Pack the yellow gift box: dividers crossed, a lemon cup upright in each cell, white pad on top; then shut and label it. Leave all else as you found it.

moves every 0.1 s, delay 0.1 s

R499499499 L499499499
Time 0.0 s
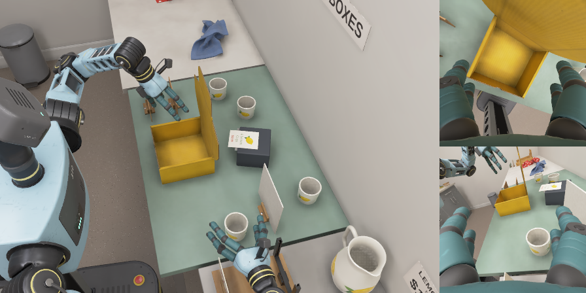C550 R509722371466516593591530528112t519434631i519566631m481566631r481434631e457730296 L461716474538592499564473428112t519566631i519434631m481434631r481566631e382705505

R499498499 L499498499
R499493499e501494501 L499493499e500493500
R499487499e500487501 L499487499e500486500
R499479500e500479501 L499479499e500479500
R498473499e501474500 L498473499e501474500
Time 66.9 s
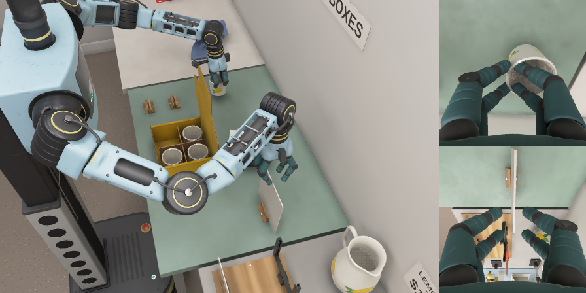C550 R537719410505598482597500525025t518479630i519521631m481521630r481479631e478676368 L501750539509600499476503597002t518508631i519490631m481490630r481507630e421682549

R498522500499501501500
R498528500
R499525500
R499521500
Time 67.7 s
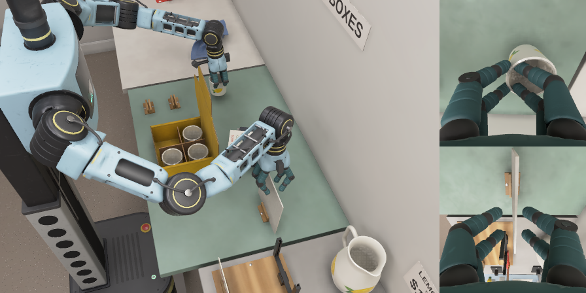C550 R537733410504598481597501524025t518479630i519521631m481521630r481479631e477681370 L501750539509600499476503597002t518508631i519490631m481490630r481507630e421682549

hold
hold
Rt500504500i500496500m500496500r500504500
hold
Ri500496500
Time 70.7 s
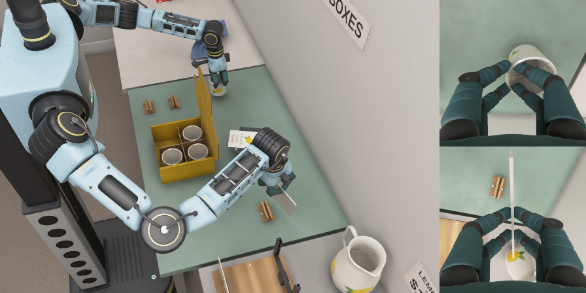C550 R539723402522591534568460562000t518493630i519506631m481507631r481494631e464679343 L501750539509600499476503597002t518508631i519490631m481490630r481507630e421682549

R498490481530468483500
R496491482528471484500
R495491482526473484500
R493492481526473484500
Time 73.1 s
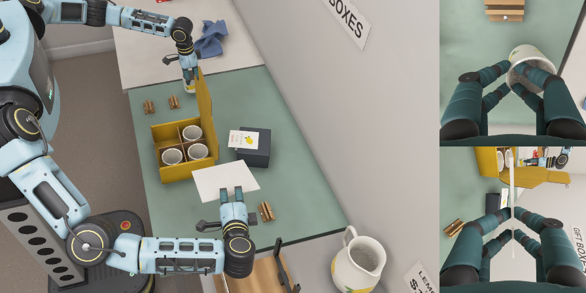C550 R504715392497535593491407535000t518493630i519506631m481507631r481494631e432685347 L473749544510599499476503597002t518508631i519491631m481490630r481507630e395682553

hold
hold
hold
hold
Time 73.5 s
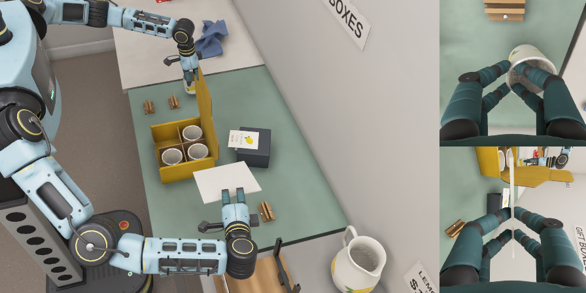C550 R507716392496535594492407535000t518493630i519506631m481507631r481494631e433685346 L476750543509600499476503597002t518508631i519491631m481490630r481507630e395682553

hold
hold
Lt501485493i499525486
Rt500514493m500478486
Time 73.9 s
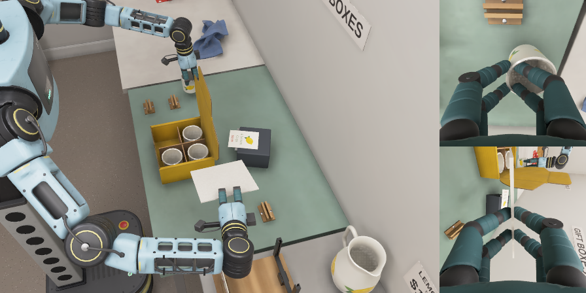C550 R506716392496535594492407535000t518493630i519506631m481507631r481494631e432685346 L475750543509600499476503597002t518508631i519491631m481490630r481507630e394682553

hold
hold
hold
L495493489501500497500
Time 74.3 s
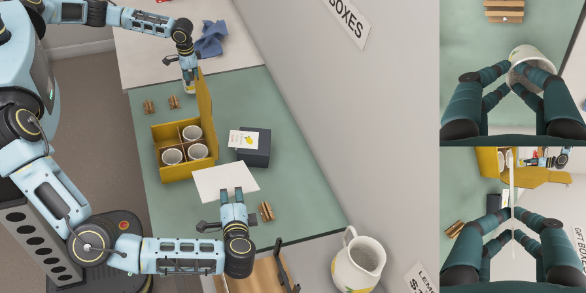C550 R506716392496535594492407535000t518493630i519506631m481507630r481494631e432685346 L475750543509600499476503597002t518509631i519491631m481490630r481507630e394682553

L493487478502500493500
L488476464503500486500
L484466456503500481500
L480460449502500481500
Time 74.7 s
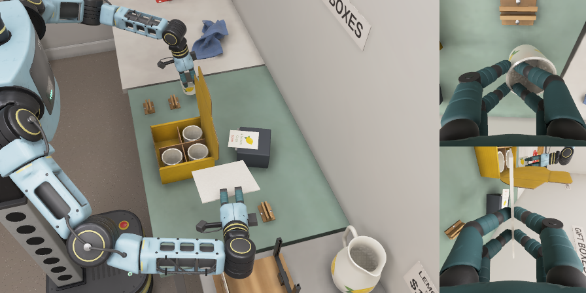C550 R506716392496535594492407535000t518493630i519506631m481507630r481494631e432685346 L471741531526596503476503597002t518509631i519491631m481490630r481507630e387681557

L478459445499501485500
L477464442496501493500
L477471438494501501500
L478479433494501508500
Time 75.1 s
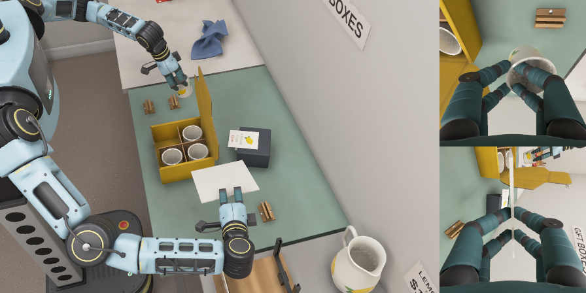C550 R506716392496535594492407535000t518493630i519506631m481507630r481494631e432685346 L464730513535594500478509597002t518509631i519491631m481490630r481507630e383681559

L479486429494501513500
L482494426495501515500
L486500426497500515500
L491504432499500512500
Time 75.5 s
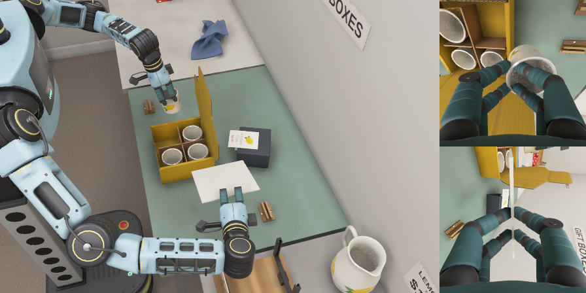C550 R506716392496535594492407535000t518493630i519506631m481507630r481494631e432685346 L457728485517598494476510597002t518509631i519491631m481490630r481507630e396687547

L495506442500500509500
L497505458
L498503473499500503500
L498501487499500501500
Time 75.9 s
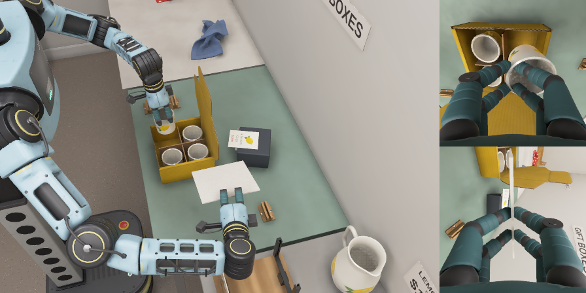C550 R506716392496535594492407535000t518493630i519506631m481507630r481494631e432685346 L456730471511599495475508597002t518509631i519491631m481490630r481507630e405691535

hold
hold
hold
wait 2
L498500502
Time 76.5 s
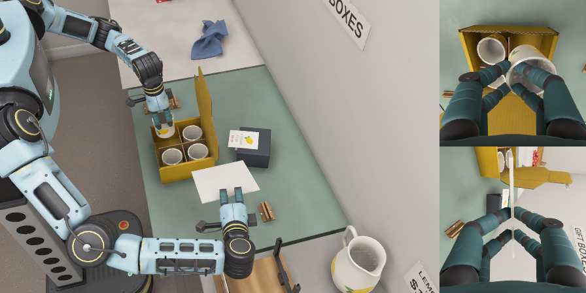C550 R506716392496535594492407535000t518493630i519506631m481507630r481494631e432685346 L456730470511599494476508597002t518509631i519491631m481490630r481507630e406691534

L498500503
hold
hold
hold
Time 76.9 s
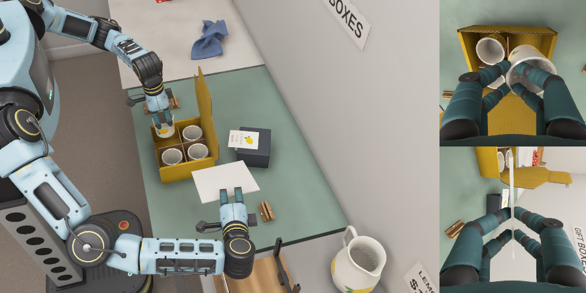C550 R506716392496535594492407535000t518493630i519506631m481507630r481494631e432685346 L456730470511599494476508597002t518509631i519491631m481490630r481507630e406691534

L501510503
L502521505500501500500
L502532505
L501537504
L499538502
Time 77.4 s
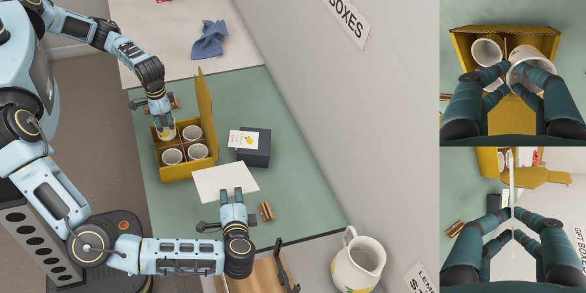C550 R506716392496535594492407535000t518493630i519506631m481507630r481494631e432685346 L457738471510599494476508597002t518509631i519491631m481490630r481507630e403693534

L498535501
L498527500
L498520501
L499515501
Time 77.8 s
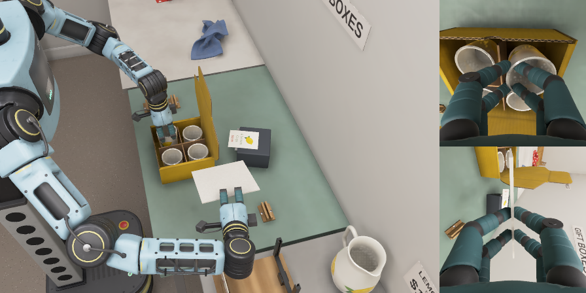C550 R506716392496535594492407535000t518493630i519506631m481507630r481494631e432685346 L457751471510599494476508597002t518509631i519491631m481490630r481507630e401696533

L499513501t501488494i499519490m499516492r499484492
L499508500t500496499i500507498m500506498r500495498
Lt500501500i500499500m500499500r500501500
Lt500503500i500497500m500497500r500503500
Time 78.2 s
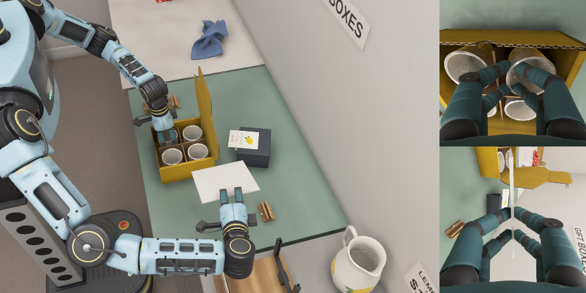C550 R506716392496535594492407535000t518493630i519506631m481507630r481494631e432685346 L457754471510599494476508597003t518509631i519490631m481490631r481508631e400697532

Lt500505500i500495500m500495500r500505500
Lt501506500i500495500m500494500r500506500
Lm500494500r500506500
Lt501502500m500497500r500503500
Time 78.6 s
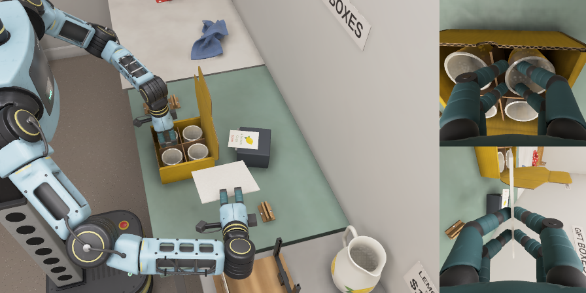C550 R506716392496535594492407535000t518493630i519506631m481507630r481494631e432685346 L457754471510599494476508597014t518515631i519485632m481484631r481513631e400697532

R496499500 L499498501
R486501497 L499489501i500501499
R472505493500500501500 L499477501t500506500i500495499m500494500r500506500
R453509493499500502500 L499462503500504498500i500493499m500496500
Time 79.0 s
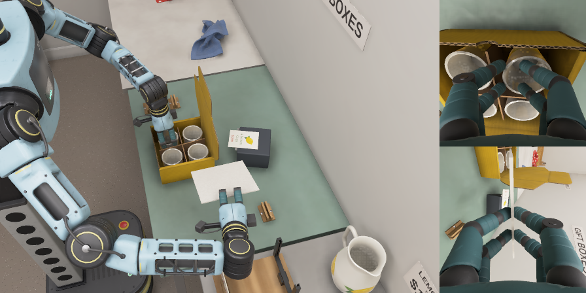C550 R504716391496535593492407535000t518493630i519506631m481507630r481494631e428686343 L457752471510599494476508597017t519516631i519484631m481482631r481516631e401696533

R440513497499500502500 L501451507500511496500i500494500r500506500
R435516515 L506441517499525491500i500497500
R439518535500499502500e457499481 L511436527499538487500
R452517556e472505493 L514436539501546485500
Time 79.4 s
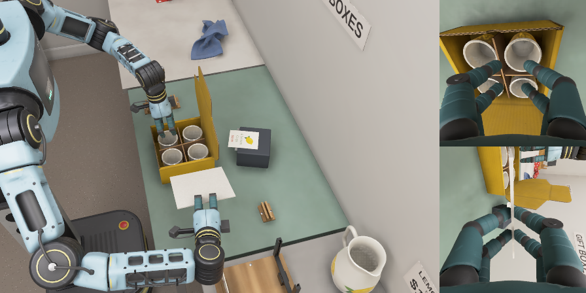C550 R482722394496536593494407536000t518493630i519506631m481507630r481494631e410686333 L459732476518598489502510599028t519522631i519478631m481478631r481522631e402689541

R464515568500499500500e485512504 L515439546502549486500
R475513575501500499500e496520514 L516446548504548489500
R482511577501500498500 L517452547505547493500
R486509579 L520461544505545496500
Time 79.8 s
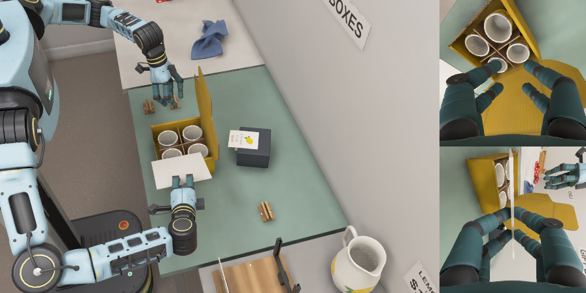C550 R473728419496536593494407536000t518493630i519506631m481507630r481494631e407691336 L465712491523595480557503582028t519522631i519478631m481478631r481522631e398676554

R489507578501500498500 L524469539505544499500
R492505573 L531479530504543501500
R495504563501500498500 L536488521503541501500
R497503547 L533495510502532500500
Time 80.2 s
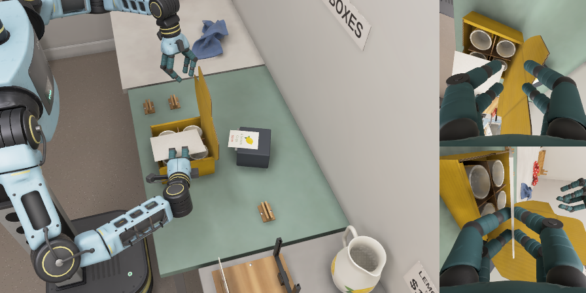C550 R470730442496535593493407535000t518493630i519506631m481507630r481494631e412700347 L474704502512596476588500548028t519522631i519478631m481478631r481522631e405669552

R498502531 L525500503501522499500
R498501516 L513501499501511499500
hold
hold
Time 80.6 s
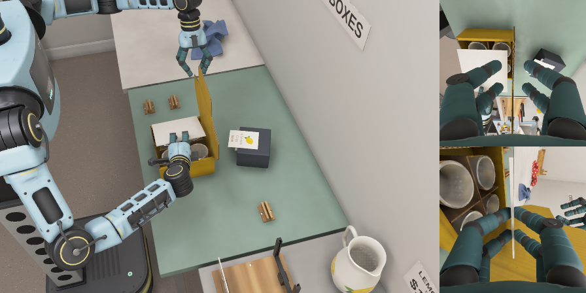C550 R470731453496535594492407535000t518493630i519506631m481507630r481494631e414703352 L482704504506596474597500524028t519522631i519478631m481478631r481522631e410667548

hold
hold
hold
hold
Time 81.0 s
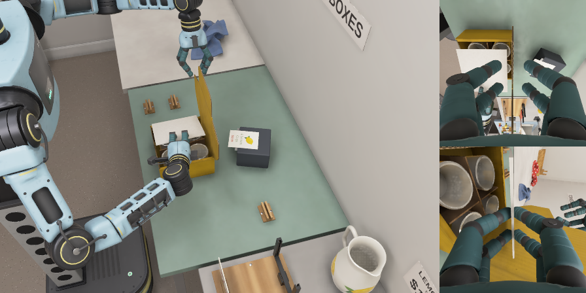C550 R470731453496535594491407535000t518493630i519506631m481507630r481494631e414703352 L482704504506597475597500524028t519522631i519478631m481478631r481522631e410668548

L499500499
hold
hold
R503508501 L499499499
R507516502
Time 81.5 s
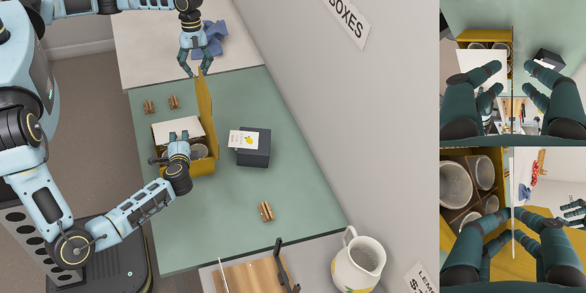C550 R471732453496535594491407535000t518493630i519506631m481507630r481494631e414703352 L482704503506597475597500524028t519522631i519478631m481478631r481522631e410668548

R508521503
R506520502
R502517501
R500513500t500510496i500481490m500482491r500517491
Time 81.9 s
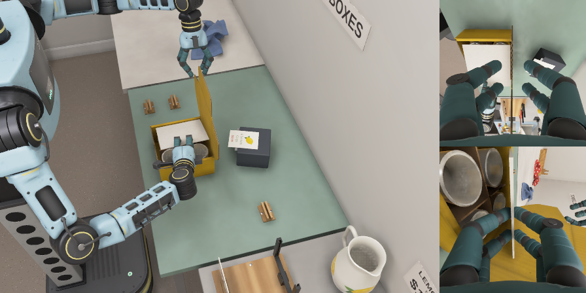C550 R473739454496535594491406534000t518493630i519506631m481507630r481494631e415705357 L482704503506597475597500524028t519522631i519478631m481478631r481522631e410668548

R499508500t500503498i500493497m500494497r500506497
Rt500499500i500501500m500501500r500499500
Rt500497500i500503500m500503500r500497500
Rt500496500i500505500m500505500r500495500
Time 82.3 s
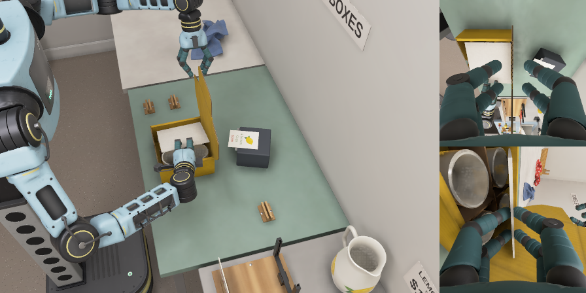C550 R473741454496535594491407535001t518491631i519508632m481509631r481491631e414706358 L482704503506597475597500524028t519522631i519478631m481478631r481522631e410668548

Rt500494500i500507499m500506500r500494500
Rt500496500m500504500
Ri500503500
R499500499498500499500i500501500r500499500
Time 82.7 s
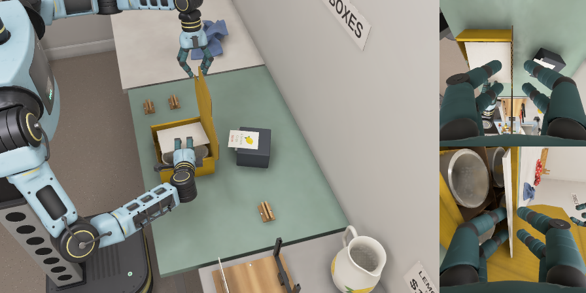C550 R473741454496535594491407535012t518486631i519514631m481514631r481486631e414706358 L482704503506597475597500524028t519522631i519478631m481478631r481522631e410668548

R500501497491500497500e509492491
R501503494483500495500
R501504490479500495500
R502504487479500495500
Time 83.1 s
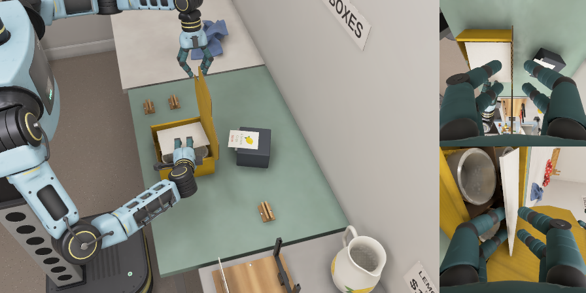C550 R473743452499552585487415552012t518486631i519514631m481514631r481486631e418702354 L482704503506597475597500524028t519522631i519478631m481478631r481522631e410668548

R503503485484500496500
R504502483489500497500
R503500483494500498500
R503498484
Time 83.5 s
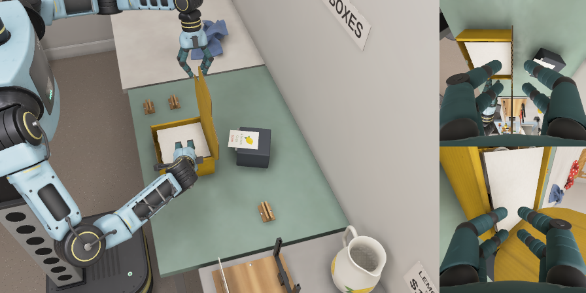C550 R475744446501563578485423562012t518486631i519514631m481514631r481486631e421698350 L482704503506597475597500524028t519522631i519478631m481478631r481522631e410668548

R503491482
R505482479500499499500t500494500i500506500m500507500r500494500
R507468479499493496500t500492500i500508500m500508500r500492500
R508457482497486491500
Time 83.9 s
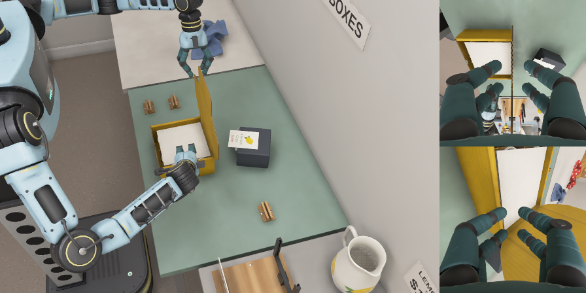C550 R477738439500564577482424563020t518481631i519518631m481518631r481482631e420694345 L482704503506597475597500524028t519522631i519478631m481478631r481522631e410668548

R510444490494476485500
R512436496491468479500
R515433501489462475500
R516436504488459473500
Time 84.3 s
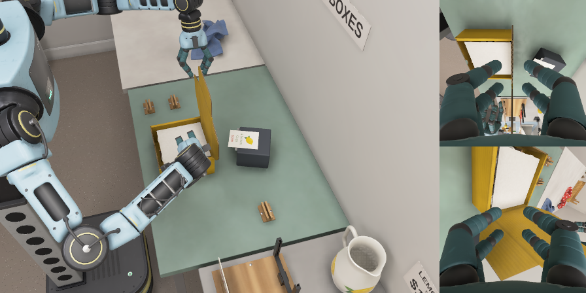C550 R481718436490572569446438557028t518478631i519522631m481522631r481478631e431687346 L482704503506597475597500524028t519522631i519478631m481478631r481522631e411668548

R518445506488457473500
R519455508487456473500
R522469510486456473500
R523481512485457473500
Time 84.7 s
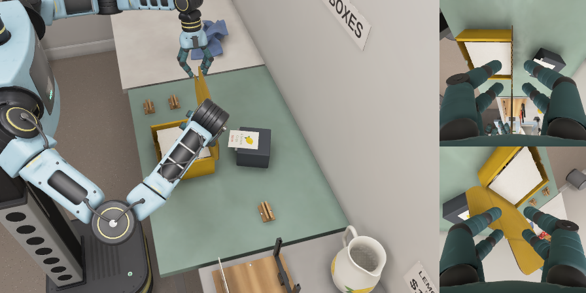C550 R488702438485586549408469525028t518478631i519522631m481522631r481478631e446679358 L482704503506597475597500524028t519522631i519478631m481478631r481522631e410668548

R523495513486459475500
R521506513487464478500
R516510511490473484500
R510510508493482489500
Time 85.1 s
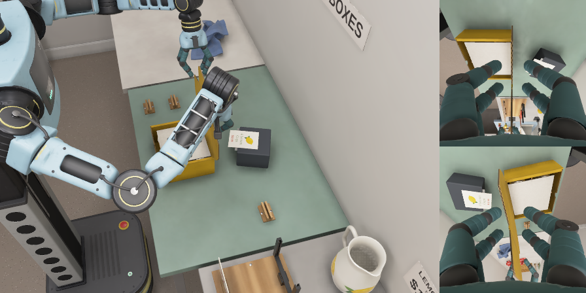C550 R497703442492596527402497481028t518478631i519522631m481522631r481478631e454672370 L482704503506597475597500524028t519522631i519478631m481478631r481522631e410668548

R504506504497491494500
hold
hold
R499500499
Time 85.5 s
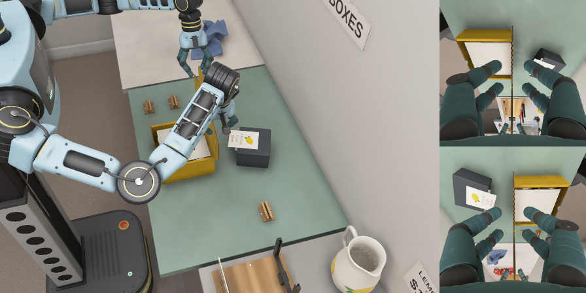C550 R498704443494597525403500476028t518478631i519522631m481522631r481478631e455672372 L482704503506597475597500524028t519522631i519478631m481478631r481522631e410668548

hold
R499501500 L499501500
R498508500 L498508501
R497516499500500499500 L498516502
R497520499 L498519502
